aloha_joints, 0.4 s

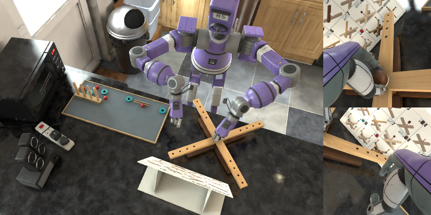R joints 111 52 -82 112 63 -73 53, 539 -152 133, 0 0 -100, 99 17 0, 28, tips 16 18 107, 16 76 107, 6 44 74, -10 40 66. L joints 128 37 -113 98 79 -45 37, 571 76 94, -1 1 -100, -86 52 1, 26, tips 14 -27 124, 24 -68 126, 6 -67 125, -10 -43 55. Torso joints 462. Base. Camera 1289 -107 1345, -56 -10 -82, -18 98 1
[2.241, 0.647, -1.967, 1.705, 1.387, -0.778, 0.642, 0.27, 0.014, -0.027, 0.124, 0.024, -0.068, 0.126, 0.006, -0.067, 0.125, -0.010, -0.043, 0.055, 1.939, 0.901, -1.431, 1.951, 1.102, -1.280, 0.924, 0.29, 0.016, 0.018, 0.107, 0.016, 0.076, 0.107, 0.006, 0.044, 0.074, -0.010, 0.040, 0.066, 0.462, 0.000, 0.000, 0.000]

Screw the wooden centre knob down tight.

[1.993, 0.644, -1.628, 1.426, 1.890, -0.967, -0.500, 0.11, 0.016, -0.045, 0.119, 0.022, -0.057, 0.122, 0.006, -0.058, 0.122, -0.010, -0.043, 0.056, 1.940, 0.903, -1.430, 1.954, 1.102, -1.281, 0.924, 0.29, 0.016, 0.017, 0.107, 0.016, 0.076, 0.107, 0.006, 0.044, 0.074, -0.010, 0.041, 0.065, 0.461, 0.000, 0.000, 0.000]
